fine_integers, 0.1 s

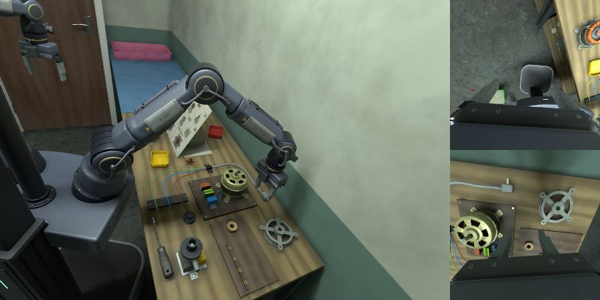R 163 -708 159, 0 1 -100, -75 -66 0, 56. L 381 202 340, 0 0 -100, 0 -100 0, 110. Base. Camera -442 -504 780, 79 -4 -61, 9 -98 18
16287,-70842,15902,-28535,13005,83,5558,38103,20152,34035,-31411,1,35,11000,0,0,0

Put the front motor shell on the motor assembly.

13262,-75261,14985,-28641,12753,103,5558,38097,20147,34035,-31410,1,44,11000,4,3,-1
